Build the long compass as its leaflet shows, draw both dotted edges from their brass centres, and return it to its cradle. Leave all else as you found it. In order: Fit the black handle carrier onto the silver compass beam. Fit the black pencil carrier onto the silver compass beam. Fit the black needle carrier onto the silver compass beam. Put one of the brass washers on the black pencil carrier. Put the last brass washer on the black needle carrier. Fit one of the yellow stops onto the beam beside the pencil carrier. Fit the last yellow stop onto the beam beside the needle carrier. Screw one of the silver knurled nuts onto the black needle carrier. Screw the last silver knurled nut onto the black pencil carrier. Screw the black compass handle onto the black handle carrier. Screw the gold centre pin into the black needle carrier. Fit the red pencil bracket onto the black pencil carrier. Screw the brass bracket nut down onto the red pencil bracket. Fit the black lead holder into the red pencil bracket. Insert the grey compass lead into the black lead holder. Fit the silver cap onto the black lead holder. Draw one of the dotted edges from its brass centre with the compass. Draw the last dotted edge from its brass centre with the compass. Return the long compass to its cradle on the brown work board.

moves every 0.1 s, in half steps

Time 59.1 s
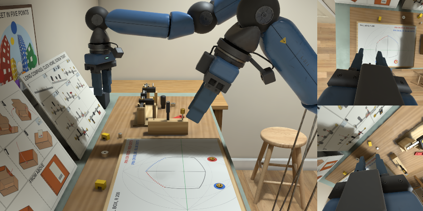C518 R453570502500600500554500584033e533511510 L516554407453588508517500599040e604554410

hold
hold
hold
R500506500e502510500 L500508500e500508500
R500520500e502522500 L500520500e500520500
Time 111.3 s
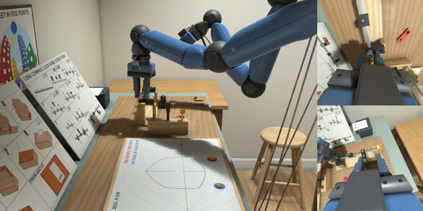C518 R509556597425565510514500599040e594583568 L483587547500600500596501473028e546540498

L502500500500382500500
L500500498500382500500
L500500498500384500500
L500500500500384500500
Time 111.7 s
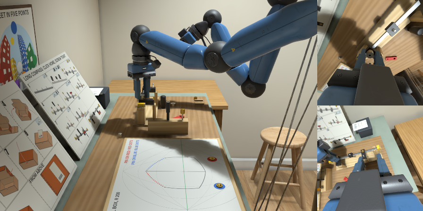C518 R509556597425565510514500599040e594583568 L483588546500600500582500558028e546540498

L500500500500384500500
L500498500500384500500
L500498500500382500500
L500498500500382500500
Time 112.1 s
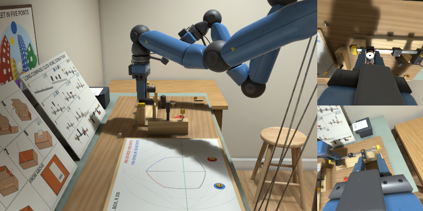C518 R509556597425565510514500599040e594583568 L483587546500600500506500600028e546540498

L502500500500384500500
L502500500500384500500
L500500500500384500500
L500500500500384500500
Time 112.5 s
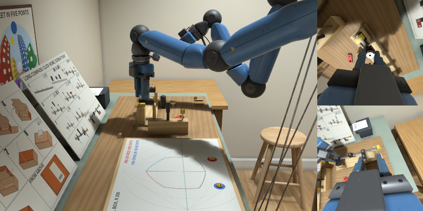C518 R509556597425565510514500599040e594583568 L483587547500600500427500568028e545539499

L500500498500382500500
L500500498500382500500
L500500500500384500500
L502498500500384502500
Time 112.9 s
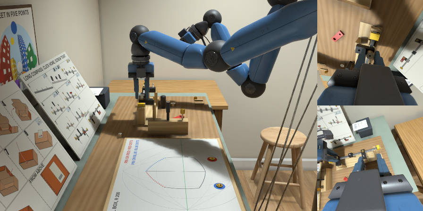C518 R509556597425565510514500599040e594583568 L483588546501600500401501486028e545539498

L502498500500384502500
L500500500500410500473
L500500500500458500500
L500498500500490500500
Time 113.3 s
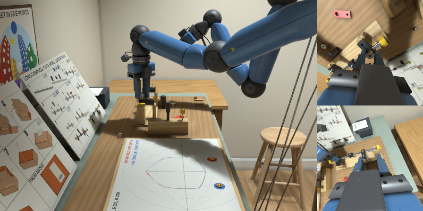C518 R509556597425565510514500599040e594583568 L483588546500600500421500439028e546540498

hold
L500498500500500500500
hold
L500500500500526500500
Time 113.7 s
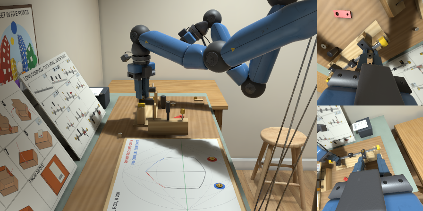C518 R509556597425565510514500599040e594583568 L483587546500600500420500441020e546540498

L500500500500574500500
L500500500500606500500
L500500500500614500500
L502500500500616500500
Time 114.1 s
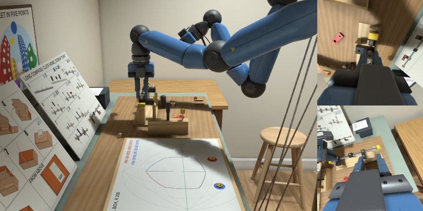C518 R509556597425565510514500599040e594583568 L483587546500600500401500514019e545540498

L502500500500616500500
L502500500500616498500
L502500500500618498500
L502500500500618498500
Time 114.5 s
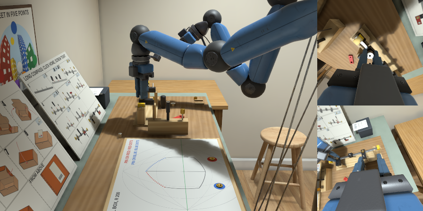C518 R509556597425565510514500599040e594583568 L482587546500600500449500586019e545540498

L502500500500616500500
L502500498500616500500
L502500498500616498500
L502500498500616498500
